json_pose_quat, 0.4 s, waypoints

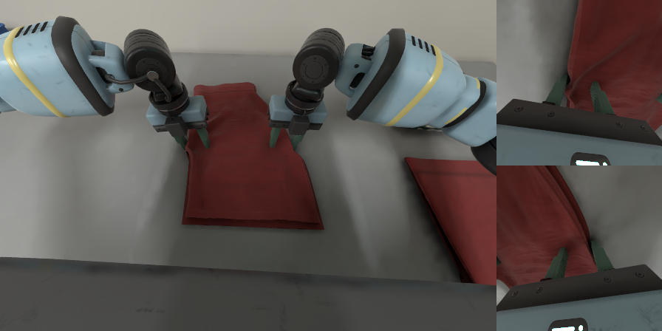R 528 -69 16, -1 12 -99, 8 -99 -12, 45. L 514 151 16, 2 -12 -99, 6 -99 12, 45. Base. Head 3 57. Camera 216 3 389, 54 3 -84, 5 -100 0
{"right": {"position": [0.528, -0.069, 0.016], "rotation": [0.059, -0.997, -0.041, 0.001], "gripper": 0.045}, "left": {"position": [0.514, 0.151, 0.016], "rotation": [0.059, 0.998, 0.033, 0.007], "gripper": 0.045}, "base": [0.000, 0.000, 0.000], "head": [0.051, 1.000]}

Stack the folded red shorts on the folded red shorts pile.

{"right": {"position": [0.527, -0.062, 0.015], "gripper": 0.032}, "left": {"position": [0.514, 0.143, 0.016], "rotation": [0.063, 0.997, 0.033, 0.007], "gripper": 0.031}, "head": [0.050, 1.000]}
